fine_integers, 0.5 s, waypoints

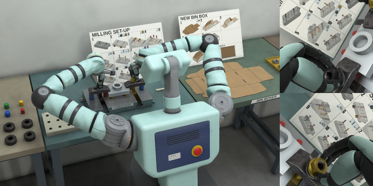R 542 -2 135, 0 0 -100, 100 3 0, 21, tips 10 22 104, 20 56 104, 5 56 105. L 541 174 135, -1 0 -100, -95 32 1, 23, tips 13 -20 105, 20 -55 105, 5 -58 105. Base. Camera -824 523 1135, 74 -30 -60, -35 -94 4
54154,-217,13492,-21842,-22510,-11,2140,982,2204,10385,1995,5637,10437,496,5572,10467,54140,17361,13509,18296,-25497,-111,2325,1309,-2029,10462,2005,-5464,10513,546,-5765,10531,0,0,0

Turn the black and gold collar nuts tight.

54238,-162,13437,-30134,-9086,2,580,1551,3410,10085,1927,5328,10363,508,5111,10274,54228,17413,13426,3689,-31208,14,811,1296,-3376,10113,1947,-4973,10393,535,-4980,10219,12,11,3
